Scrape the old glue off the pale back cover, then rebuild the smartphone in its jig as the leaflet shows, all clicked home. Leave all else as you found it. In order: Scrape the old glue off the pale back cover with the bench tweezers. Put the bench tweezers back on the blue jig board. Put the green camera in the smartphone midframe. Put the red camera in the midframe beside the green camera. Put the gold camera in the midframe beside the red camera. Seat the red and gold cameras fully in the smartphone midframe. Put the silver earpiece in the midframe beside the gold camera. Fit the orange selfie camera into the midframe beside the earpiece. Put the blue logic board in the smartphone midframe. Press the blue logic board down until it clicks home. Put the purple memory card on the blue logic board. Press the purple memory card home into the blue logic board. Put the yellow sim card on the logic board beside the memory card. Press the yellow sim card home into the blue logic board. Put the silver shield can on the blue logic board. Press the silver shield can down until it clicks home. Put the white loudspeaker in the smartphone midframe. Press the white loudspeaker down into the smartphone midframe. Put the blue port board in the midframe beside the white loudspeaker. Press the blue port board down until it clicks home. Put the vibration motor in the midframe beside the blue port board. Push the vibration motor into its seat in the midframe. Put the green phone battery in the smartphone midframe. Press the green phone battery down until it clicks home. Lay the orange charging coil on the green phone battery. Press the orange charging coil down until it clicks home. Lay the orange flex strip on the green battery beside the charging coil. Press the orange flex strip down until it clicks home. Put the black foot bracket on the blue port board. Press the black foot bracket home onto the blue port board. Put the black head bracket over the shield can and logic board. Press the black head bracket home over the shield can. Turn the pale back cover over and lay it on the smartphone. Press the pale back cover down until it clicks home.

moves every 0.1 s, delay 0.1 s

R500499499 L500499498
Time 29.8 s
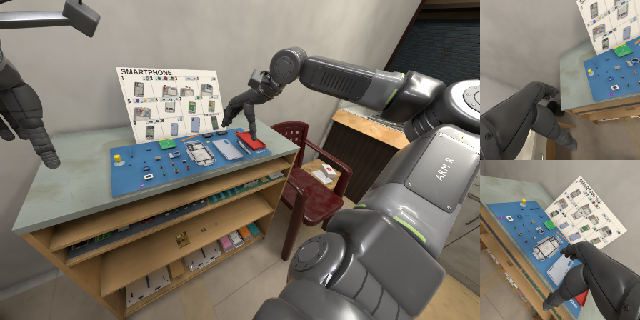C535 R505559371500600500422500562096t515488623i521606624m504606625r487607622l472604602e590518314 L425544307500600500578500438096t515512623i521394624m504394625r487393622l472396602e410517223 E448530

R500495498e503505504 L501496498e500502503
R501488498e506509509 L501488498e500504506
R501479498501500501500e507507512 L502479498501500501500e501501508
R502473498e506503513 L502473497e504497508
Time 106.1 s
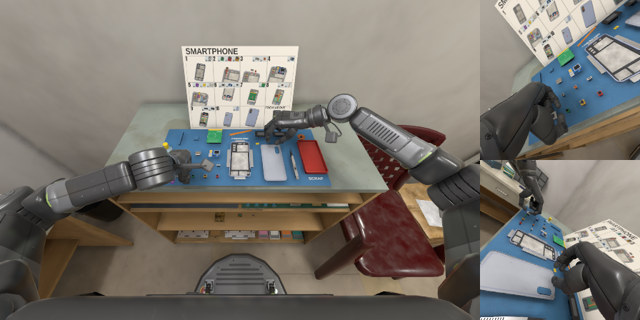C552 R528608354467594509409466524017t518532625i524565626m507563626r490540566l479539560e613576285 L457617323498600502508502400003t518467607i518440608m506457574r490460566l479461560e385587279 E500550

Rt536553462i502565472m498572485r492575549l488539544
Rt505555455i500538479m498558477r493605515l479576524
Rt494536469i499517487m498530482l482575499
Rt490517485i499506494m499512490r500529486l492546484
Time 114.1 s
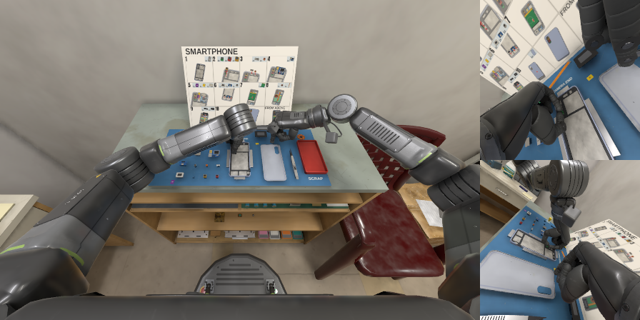C552 R528608354467594509409466524000t521545580i517548625m506544575r490540566l477539560e613577285 L492622355484598489510491401000t516464606i520448607m507455566r490458558l479459553e430586306 E500550

Lt500503500i500497500
Lt500505502i499495500m500500501r500500501l500500501
Lt500505501
hold
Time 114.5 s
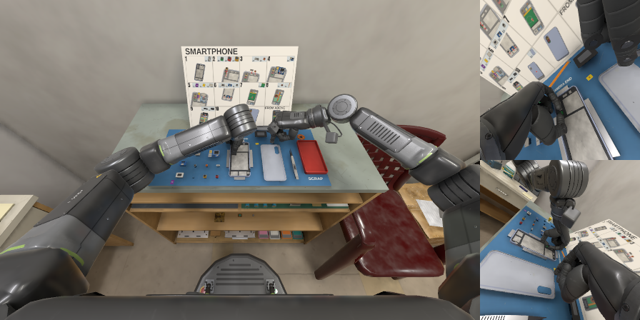C552 R528608354467594509409466524000t521545580i517548625m506544575r490540566l477539560e613576285 L492622354484598489510491401003t516468607i519444607m507456566r490458558l478459553e430587306 E500550

Lt500499500i500497501
L499497499t500497500
L499487498e499492504
L498478495500503500500
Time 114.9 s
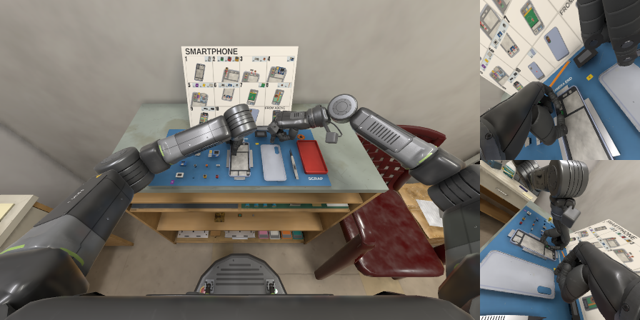C552 R528608354467594509409466524000t521545580i517548625m506544575r490540566l477539560e613576285 L492622354484598489510491401005t516468607i519441608m507455567r490458559l478459553e429586306 E500550

L496479490500513498500t501499500i499499500m500501503r500500502l501501502
L493488485500523497500m500501505r500500503l501502503
L490496482499529496500m500500505r500499503
L490498480499531496500t501500500m500500502r500500502l500501503
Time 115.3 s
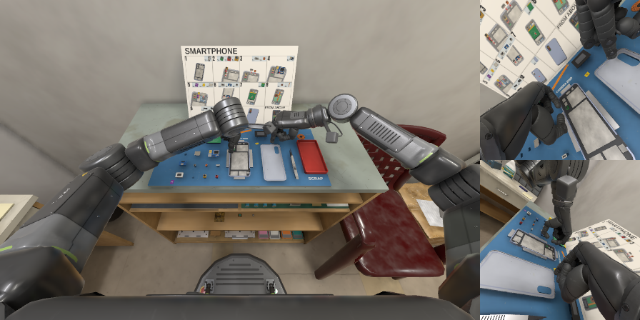C552 R528608353467594509409466524000t521545580i517548625m506544575r490540566l477539560e612576285 L491615351485599493490491401004t516467607i518440608m507457570r490458561l479461556e423584306 E500550

L491499479499532495500m500500502r500500502
L491499478499532495500m500500502
L491499479499532495500r500500502l500500502e464497483
L490499479499531495500r500501501
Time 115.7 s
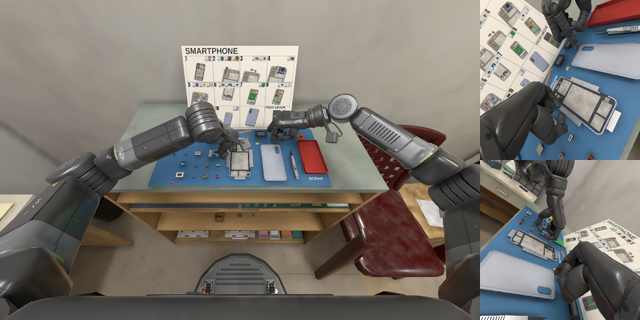C552 R528608354467594509409466524000t521545580i517548625m506544575r490540566l477539560e613576285 L488615343488599497448492415004t517467607i518439608m507456573r490458564l479461558e409585300 E500550

L490499479499531495500r500501501
L490500479499531495500m500500501r500501501
L491499479499532495500
L491499480499532495500r500501501
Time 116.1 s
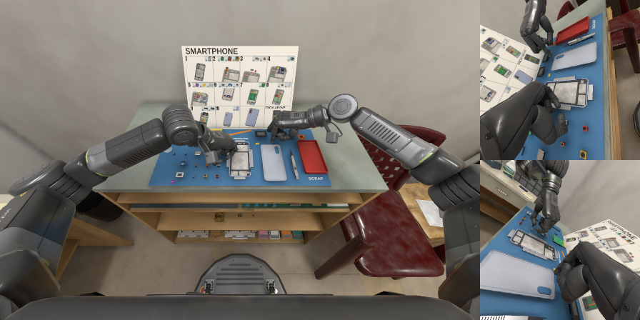C552 R528608354467594509409466524000t521545580i517548625m506544575r490540566l477539560e613576285 L484615335494600500417495444004t517467607i518439608m507456574r490459565l478461559e397583294 E500550

L490499480499531496500
L491501481499529496500
L493504485500523497500
L496508490500516497500
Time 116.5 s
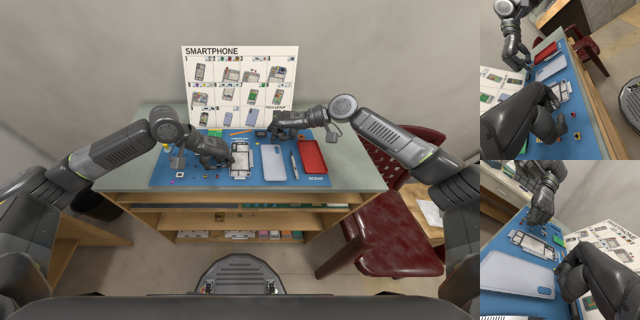C552 R528608354467594509409466524000t521545580i517548625m506544575r490540566l477539560e613576285 L481616328500600501402500482004t517467607i518439608m507456574r490460566l478461559e391583289 E500550

hold
L499502498
hold
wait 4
L499503496
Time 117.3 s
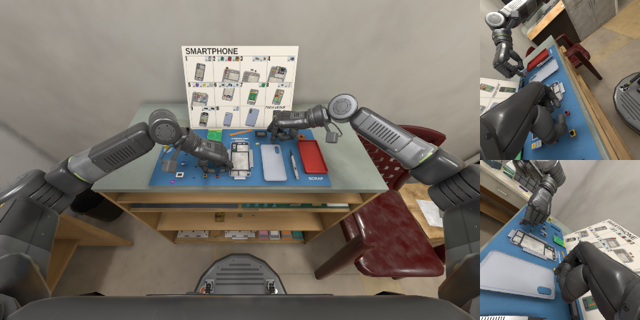C552 R528608354467594509409466524000t521545580i517548625m506544575r490540566l477539560e613576285 L481618326502600501400502492004t517467607i518439608m507456574r490460566l478461559e390584287 E500550

L499506493500500501500
L499508493
L500506496
hold
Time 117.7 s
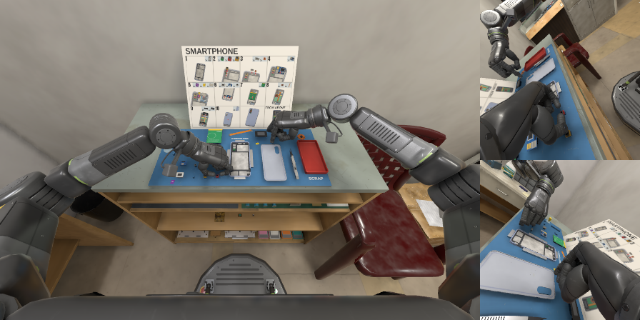C552 R528608354467594509409466524000t521545580i517548625m506544575r490540566l477539560e613576285 L480620324501600500400501492004t517467607i518439608m507456574r490460566l478461559e390585287 E500550

hold
hold
Lt500495499i500505500
hold
Lt500496500
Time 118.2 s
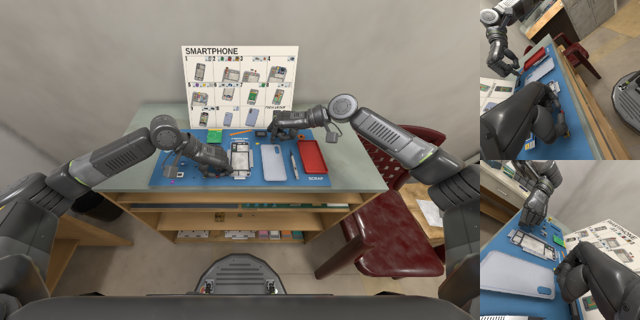C552 R528608354467594509409466524000t521545580i517548625m506544575r490540566l477539560e613576285 L480621324501600500400501492001t517465606i518442608m507456574r490460566l478461559e390585286 E500550

Li500505500
Lt500503499i500501499
Lt501500498i501503498m500500498r500500498l501499498
Lt501498498m500500497r500500497
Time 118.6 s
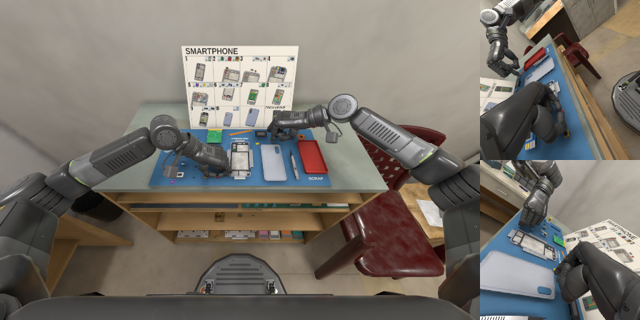C552 R528608354467594509409466524000t521545580i517548625m506544575r490540566l477539560e613576285 L480621324501600500400501492000t517465606i519445608m507456574r490460566l478461559e390585286 E500550

Li501503499l501500497
Lm500500497r500500497l500500498
Lt500497499m500500497r500500497l500500498
Li500504498m500500497l500500498
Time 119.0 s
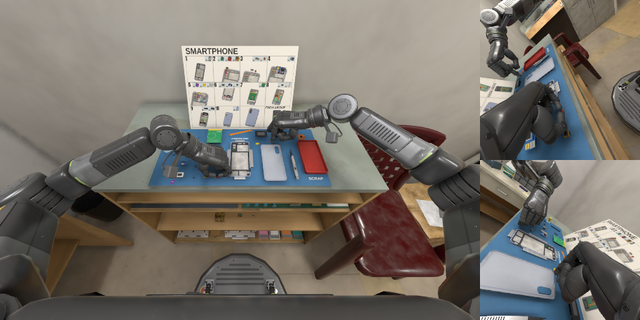C552 R528608354467594509409466524000t521545580i517548625m506544575r490540566l477539560e613576285 L480621324501600500400501492000t518465606i519445608m507456571r490460562l479461556e390585286 E500550

L500498500m500500497r500499497l500499498
L501489503499500500500t500496498m500500497l500499498
L504480509498500501500
L511482526497500504500
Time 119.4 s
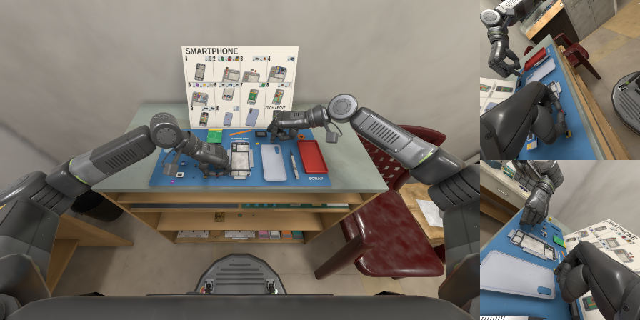C552 R528608354467594509409466524000t521545580i517548625m506544575r490540566l477539560e613576285 L481618325501600500400501492000t518465607i519446608m507456567r490459559l478460554e390585287 E500550

L518491543495500506500m500499499r500499499
L523498554493500507500
L523499554493500508500
L521500549494500507500
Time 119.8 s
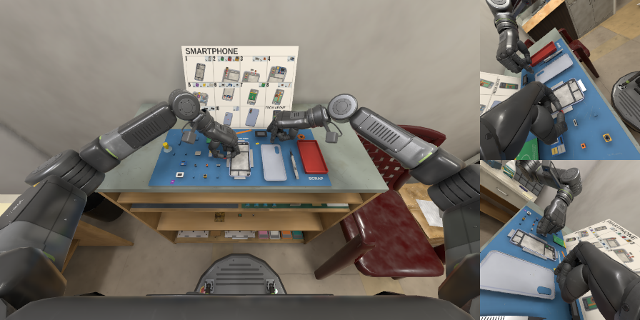C552 R528608354467594509409466524000t521545580i517548625m506544575r490540566l477539560e613576285 L488615342493599492401493492000t518465607i519446608m507455565r490458558l478459553e404581299 E500550

L517501541496500506500
L510506526498500504500
L504510513
L500513504e504501501
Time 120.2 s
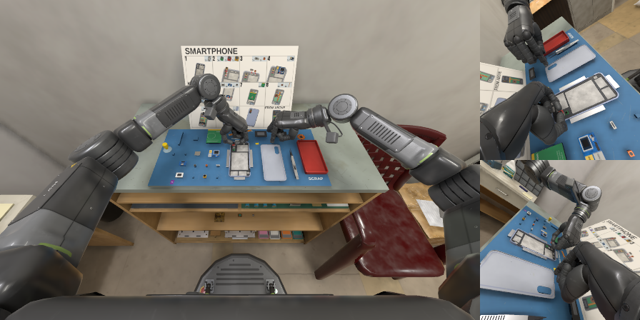C552 R528608353467594509409466524000t521545580i517548625m506544575r490540566l477539560e613576284 L493617356486598485401485493000t518465607i519446608m507455565r490458558l478459553e422576308 E500550

L499512500
L499507499
L499503499
hold
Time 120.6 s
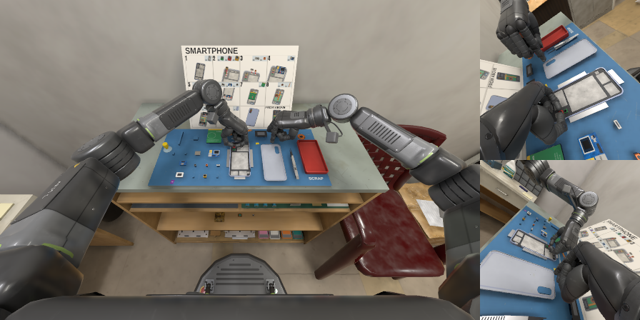C552 R528608353467594509409466524000t521545580i517548625m506544575r490540566l477539560e613576285 L493621356486598486401485493000t518465607i519446608m507455565r490458558l478459553e424577309 E500550

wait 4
L499499499500499500500
L500500499
hold
L499501499
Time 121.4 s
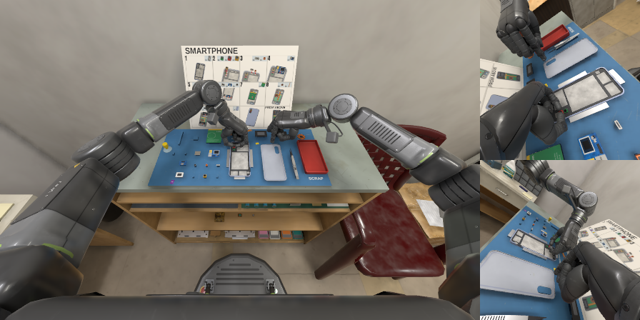C552 R528608353467594509409466524000t521545580i517548625m506544575r490540566l477539560e613576285 L493621357486598486402485492000t518465607i519446608m507455565r490458558l478459553e423577308 E500550

hold
L499500499
L500500500
L501500500
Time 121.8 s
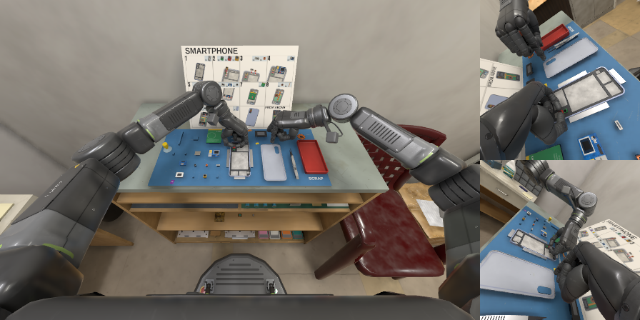C552 R528608353467594509409466524000t521545580i517548625m506544575r490540566l477539560e613576285 L493622357486598486402485492000t518465607i519446608m507455565r490458558l478459553e423577308 E500550

L501499500
L501499500
Li500502499l500500499
hold
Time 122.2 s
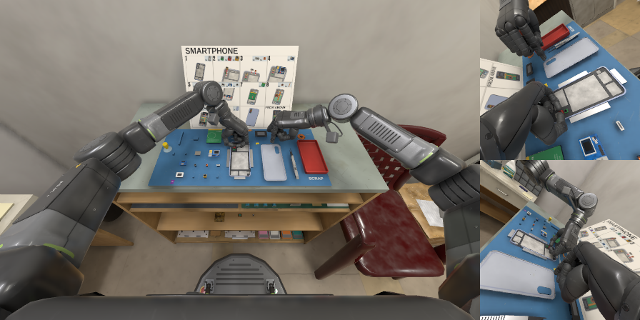C552 R528608353467594509409466524000t521545580i517548625m506544575r490540566l477539560e613576285 L494622357486598486402485492000t517465607i519446607m507455565r490458558l478459553e424577309 E500550

hold
L499499499t500496498
Lt500499500i500501500
Lt500501500i500499500
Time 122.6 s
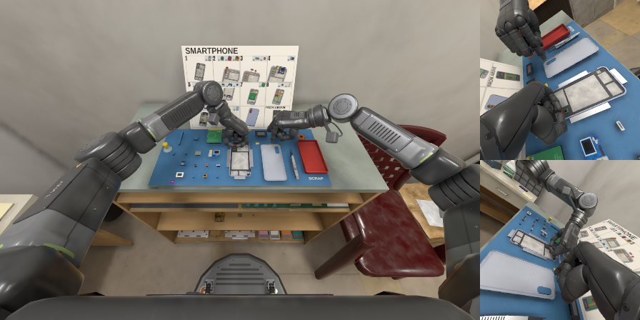C552 R528608353467594509409466524000t521545580i517548625m506544575r490540566l477539560e613576285 L494622357486598486402485492000t517465606i519446608m507455565r490458558l478459553e424577309 E500550

Lt500502500
Lt500503500i500497500
Lt500503500i499497500
Lt500501500i499495500m500501504r500501503l500500502
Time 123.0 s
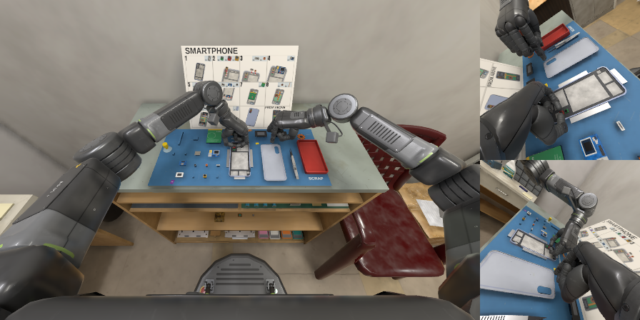C552 R528608353467594509409466524000t521545580i517548625m506544575r490540566l477539560e613576285 L494622357486598486402485492002t517467606i519445608m507455565r490458558l478459553e424577309 E500550

Lt500499500i499496500m500501505r500503503l500500503
L499497499m500502505r500503504l500501503
L498486498m500501504r500502503l500500502
L496476495i500498500r500500502l500500502
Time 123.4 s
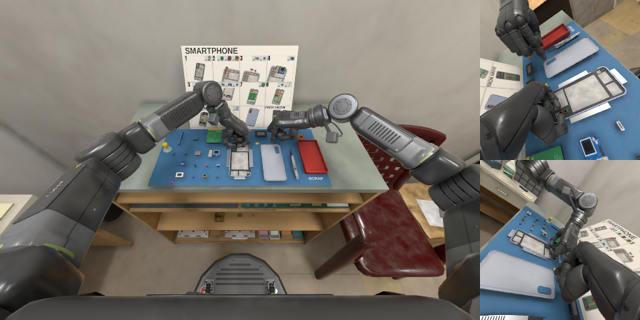C552 R528608353467594509409466524000t521545580i517548625m506544575r490540566l477539560e613576285 L494622357486598486402485492004t517468607i518440608m507457570r490461561l478460555e424577309 E500550

L485477481503500497500i500499500m499500502r500500502
L472487464505500495500i500499500m499499502r500499503l501501503
L462496452506500493500l501501503
R498498499500500500500 L460498448506500492500
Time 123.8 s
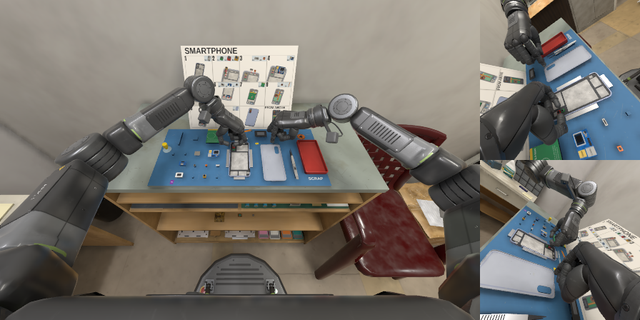C552 R528608353467594509409466524000t521545580i517548625m506544575r490540566l477539560e612576284 L489615350489599489401488491004t517467607i518438608m506457573r490461564l478460557e413577305 E500550

R499499499 L461500448505501492500
L464500452505501493500e446502454
L473505465504501495500
L483509478502500497500
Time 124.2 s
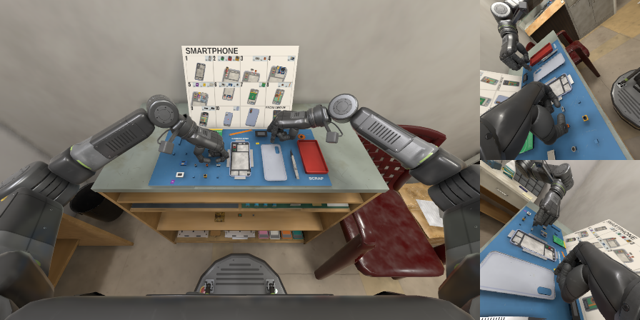C552 R528608354467594509409466524000t521545580i517548625m506544575r490540566l477539560e613576285 L475615332499600498400499492005t517467607i518438608m506457574r490460566l479461560e390581289 E500550

L493508490
L498503496
hold
hold
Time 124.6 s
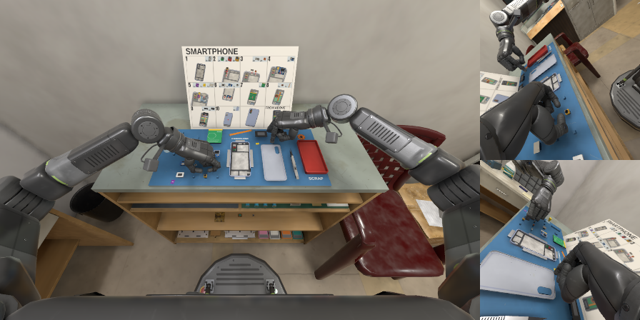C552 R528608354467594509409466524000t521545580i517548625m506544575r490540566l477539560e613577285 L470618326502600500400502491005t517467607i518438608m506457574r490460566l479461560e384582282 E500550

hold
hold
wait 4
L501499500
hold
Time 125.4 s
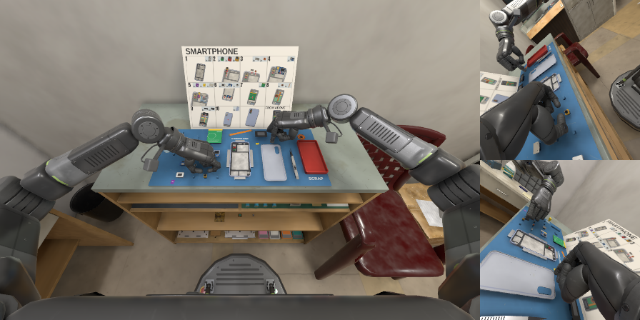C552 R528608354467594509409466524000t521545580i517548625m506544575r490540566l477539560e613577285 L470618326502600500400502492005t517467607i518438608m506457574r490460566l479461560e384582282 E500550

hold
hold
L500503495
L501506492
L500508493
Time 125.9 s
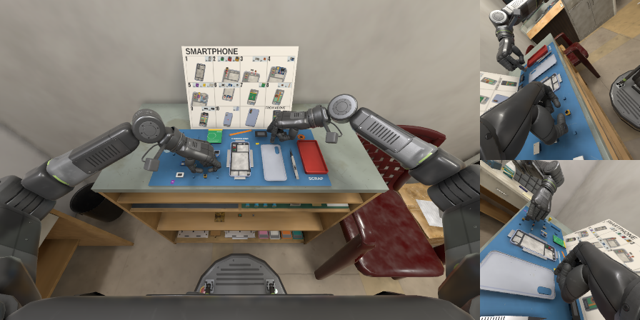C552 R528608354467594509409466524000t521545580i517548625m506544575r490540566l477539560e613577285 L471618326502600500400502492005t517467607i518438608m506457574r490460566l479461560e384582282 E500550

L500506497
L500504499
L500501499
hold
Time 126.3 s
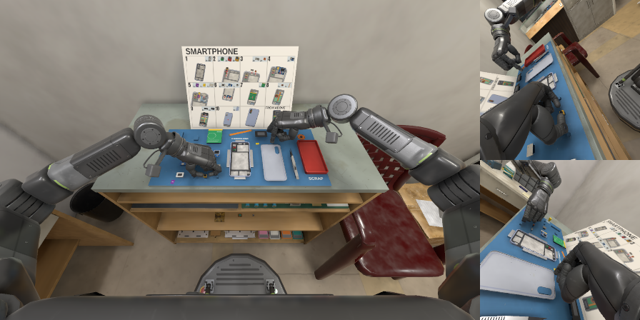C552 R528608354467594509409466524000t521545580i517548625m506544575r490540566l477539560e613577285 L471621324502600500400502492005t517467607i518438608m506457574r490460566l479461560e384583281 E500550

Lt500497500i500503500
Lt500495500i500505500
L500499499
Li501505500
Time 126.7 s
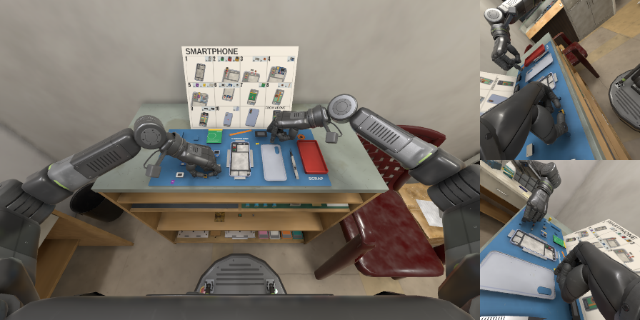C552 R528608354467594509409466524000t521545580i517548625m506544575r490540566l477539560e613577285 L471621324502600500400502492002t517465607i518440608m506457574r490460566l479461560e384583281 E500550

Li501505500
Lt500501500i500503500
Lt500501498i500502498l500500499
Lt501499497i501503497m500500497r500500497l500500497
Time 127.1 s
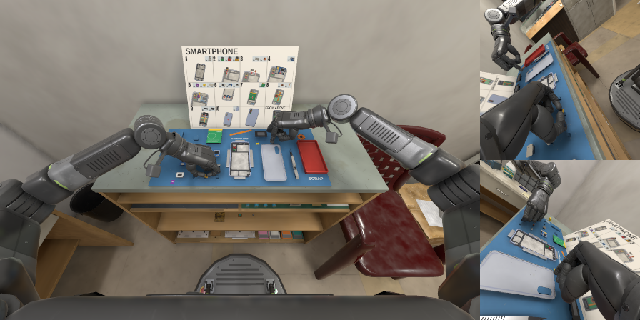C552 R528608354467594509409466524000t521545580i517548625m506544575r490540566l477539560e613577285 L471621324502600500400502492000t517463607i519444609m506457574r490460566l479461560e384583281 E500550

Lt501499498i501502498
Lt501497499i501504499m500500497r500500497
Lm500500497r500500497l501499498
Lm500500497r500500497l501499498
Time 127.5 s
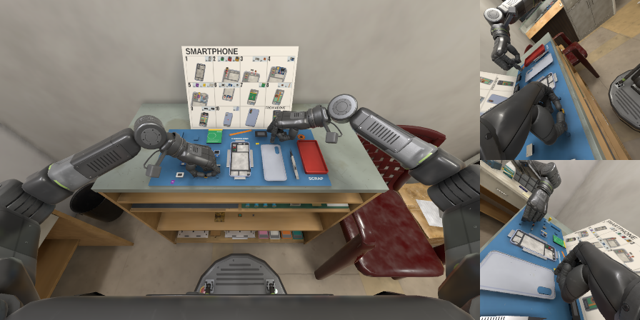C552 R528608354467594509409466524000t521545580i517548625m506544575r490540566l477539560e613577285 L471621324502600500400502492000t518464605i519445607m506456571r491460563l479461557e384583281 E500550

Li500503499m500500497l500499498
Lt500496498m500500497r500499498l500500498
L500494500l500500498
L502483502
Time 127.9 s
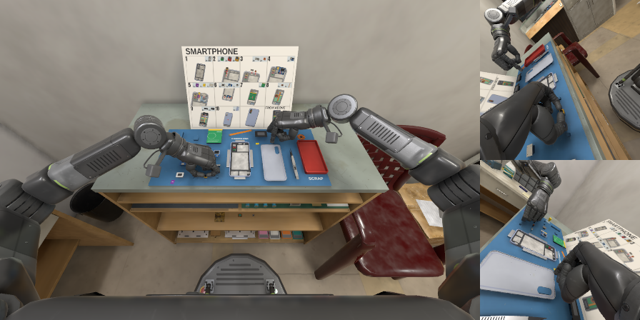C552 R528608354467594509409466524000t521545580i517548625m506544575r490540566l477539560e613577285 L471621324502600500400502492000t518465606i519446608m506456567r491460560l479460554e384583281 E500550

L509479513500500501500m500499499r499499499l500499499
L519485528498500503500
L528494542496500505500
L532498547495500506500
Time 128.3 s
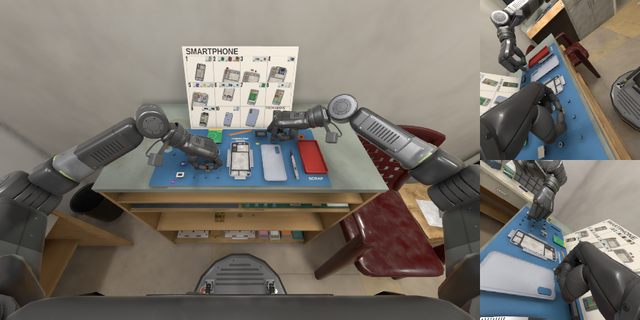C552 R528608354467594509409466524000t521545580i517548625m506544575r490540566l477539560e613577285 L474615330500600499400500492000t517465606i519445608m506456565r490459559l479459553e389581287 E500550

L533499548495500507500
L532499547496500507500
L529499543497499506500
L523501536497499505500
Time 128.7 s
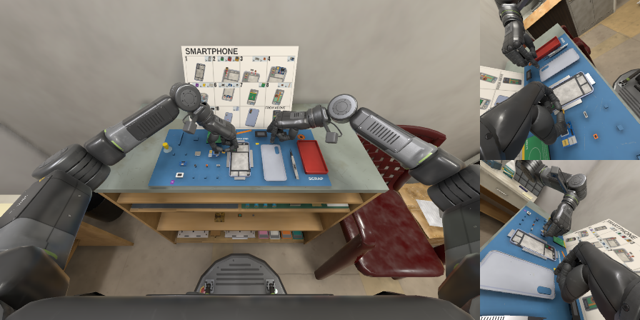C552 R528608354467594509409466524000t521545580i517548625m506544575r490540566l477539560e613576285 L486615348491599491401491492000t517465606i519445608m506455565r490459559l478459553e410579303 E500550

L515505525
L508509513
L502511504501500500500
L499513500
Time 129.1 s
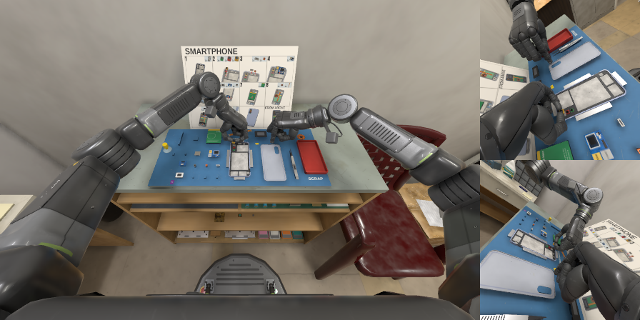C552 R528608353467594509409466524000t521545580i517548625m506544575r490540566l477539560e612576284 L493617359487598487401486492000t517465606i519445608m506455565r490459559l478459553e424575309 E500550

L499510499
L499505499
hold
hold
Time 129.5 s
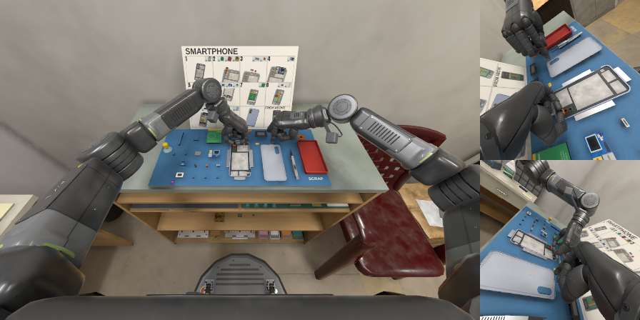C552 R528608353467594509409466524000t521545580i517548625m506544575r490540566l477539560e613576285 L494621359487598488401486492000t517465606i519446608m506455565r490459559l478459553e425577309 E500550

hold
hold
hold
hold
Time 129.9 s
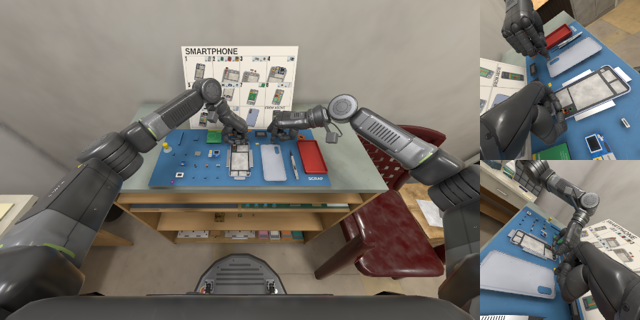C552 R528608354467594509409466524000t521545580i517548625m506544575r490540566l477539560e613577285 L494621359487598488401486492000t518465606i519446608m506455565r490459559l478459553e425577309 E500550

L498501500
L498502501
L498503501
L499504500
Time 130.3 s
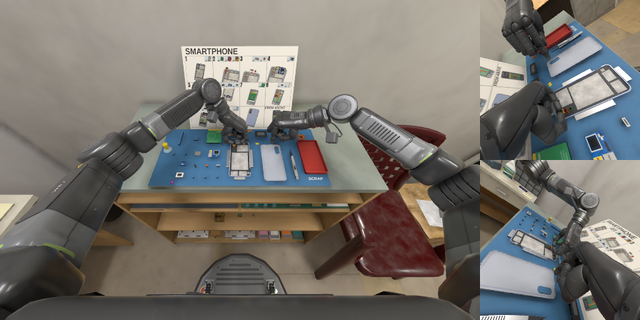C552 R528608354467594509409466524000t521545580i517548625m506544575r490540566l477539560e613577285 L493621360487598488401486492000t518465606i519446607m506455565r490459559l478459553e425577309 E500550

hold
L500502499
hold
L501501500
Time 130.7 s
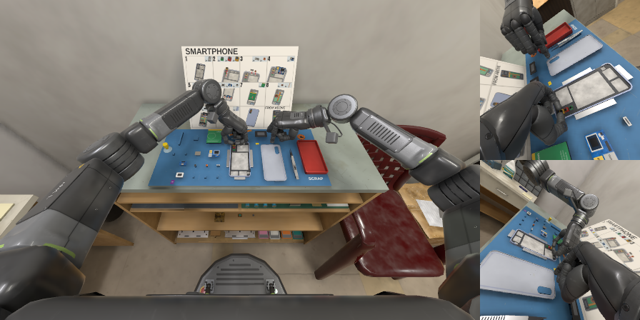C552 R528608354467594509409466524000t521545580i517548625m506544575r490540566l477539560e613577285 L493622360487598488401486492000t518465606i519446607m506455565r490459559l478459553e426578309 E500550

L501501500
L501501500i500501501r500499499
L501501500
hold
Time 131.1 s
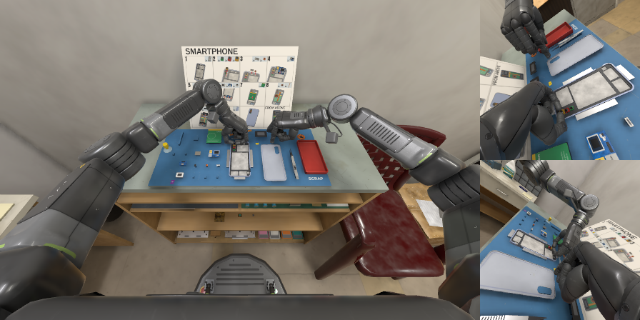C552 R528608354467594509409466524000t521545580i517548625m506544575r490540566l477539560e613577285 L494622361487598488401486492000t517465606i519447607m506455565r490459559l478459553e426578309 E500550

L500501499
L499501499t501496499
Lt500499500
Lt500501500i500499500
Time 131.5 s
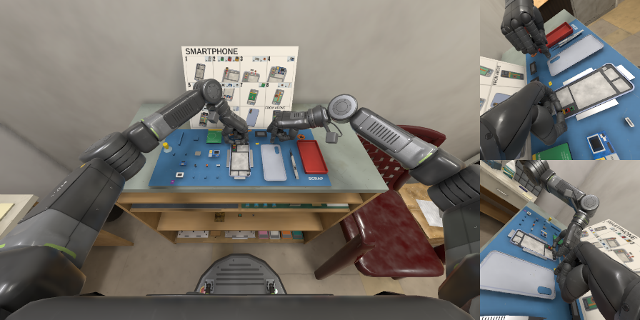C552 R528608354467594509409466524000t521545580i517548625m506544575r490540566l477539560e613577285 L494622361487598488401486492000t517465606i519447607m506455565r490458558l478459553e426577309 E500550

L499501498t500502500i500498500
Lt500502500i500497500
Lt500503501i499496501
Lt500503500
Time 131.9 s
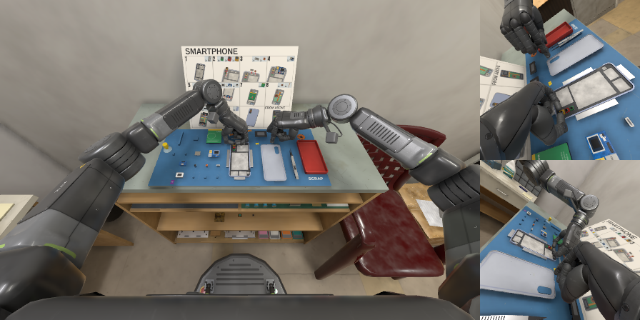C552 R528608354467594509409466524000t521545580i517548625m506544575r490540566l477539560e613577285 L494622360487598488401486492001t517466606i519446606m506455565r490458558l478459553e426578309 E500550

Lt500504500
L499498499t500505500i500498500
L498487498t500503500i499494500m500501503r500502503l500501502e496492502
L496477493501500499500t500499501i499494501m500501504r500501505l500502503e489489501
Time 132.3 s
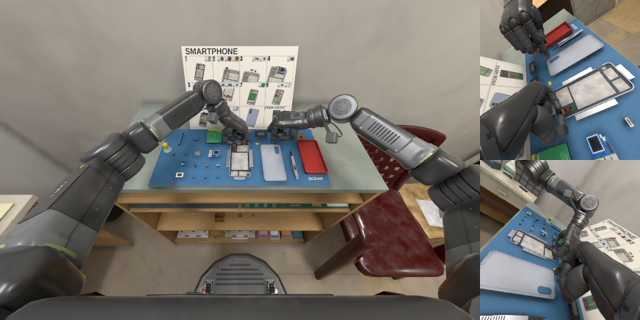C552 R528608353467594509409466524000t521545580i517548625m506544575r490540566l477539560e613576285 L494622360487598488401486492006t517470606i519443607m506455565r490458558l478459553e426578309 E500550

L486479478504500496500m500500503l500501502
L476489461506501493500m500500502r500500504l500500502
L468497450507501491500m500500502l500500502
L469498450507501491500m500500502r500500502
